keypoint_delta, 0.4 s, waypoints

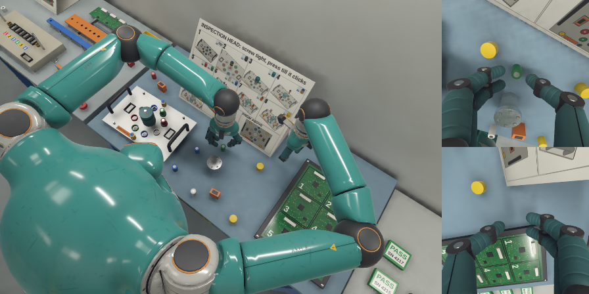R 238 798 363, 0 100 0, 71 0 71, 30, tips 0 -24 145, 12 23 147, -12 23 147. L 27 844 419, -1 100 0, 97 1 -25, 29, tips 0 24 145, 12 -22 147, -12 -22 147. Base. Camera 897, 2 90 43, 100 -2 0

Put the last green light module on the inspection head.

R500500500503501503497501497t500501500i500500500m500500500 L503519497495501503508501499t500497500i500505500m500505500 B500500500
